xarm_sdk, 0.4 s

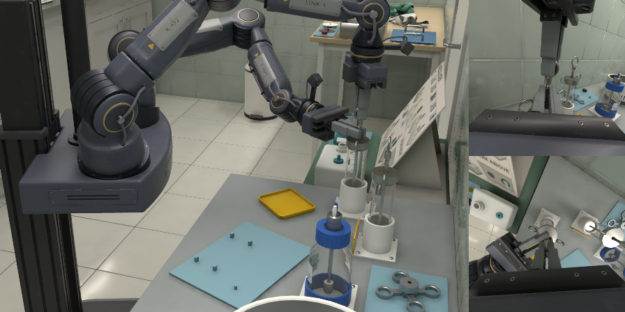R 605 -159 1041, 0 0 -100, 22 -98 0, 5. L 605 -157 995, 61 -79 0, -79 -61 0, 7. Base. Camera 275 -1352 1486, 4 91 -41, 100 -4 1
right.set_servo_cartesian([605.4, -159.5, 1041.4, -179.7, 0.2, 12.5])
right.set_gripper_position(35)
left.set_servo_cartesian([604.9, -157.1, 995.4, 125.7, -89.9, 1.8])
left.set_gripper_position(56)
base.move(0.0, 0.0, 0.0)

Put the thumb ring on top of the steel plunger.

right.set_servo_cartesian([605.6, -159.6, 1039.7, -179.8, 0.2, 5.1])
right.set_gripper_position(313)
left.set_servo_cartesian([604.6, -156.7, 995.6, 85.0, -89.9, 42.6])
left.set_gripper_position(0)
base.move(-0.1, 0.0, 0.0)
